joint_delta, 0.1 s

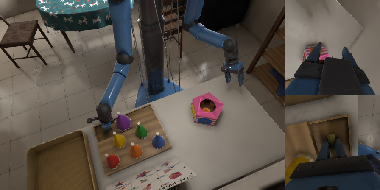R joints 41 6 77 -9 -75 -131, 370 -514 31, 0 -20 -98, -100 -3 0, 24. L joints 10 -13 120 0 -77 97, 456 281 186, 49 9 -86, 82 27 50, 70. Torso joints 779. Base. Camera 900 -361 1094, -53 11 -84, 35 93 -10

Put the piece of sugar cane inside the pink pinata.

R500500502500498500495 B500500500
